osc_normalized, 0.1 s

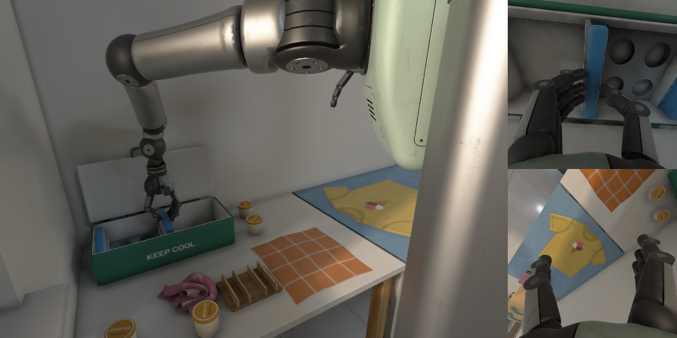R 552 103 460, 0 0 -100, 0 100 0, 126, tips 0 -75 145, 23 74 147, 0 74 147, -23 74 147. L 328 703 123, 0 -1 -100, -65 76 -1, 20, tips 0 20 144, 23 -18 147, 0 -18 146, -23 -18 146. Base. Camera -415 216 573, 92 22 -34, 22 -97 -3

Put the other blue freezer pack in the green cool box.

[0.000, 0.000, 0.000, 0.000, 0.000, 0.000, -1.00, 0.000, 0.000, 0.000, 0.000, 0.000, 0.000, 0.000, 0.000, 0.000, 0.000, 0.000, 0.000, 0.000, 0.000, 0.000, 0.000, 0.000, 0.000, 0.66, 0.000, 0.017, 0.000, 0.000, -0.014, 0.001, 0.000, -0.010, 0.001, 0.000, -0.010, 0.002, 0.000, 0.000, 0.000]
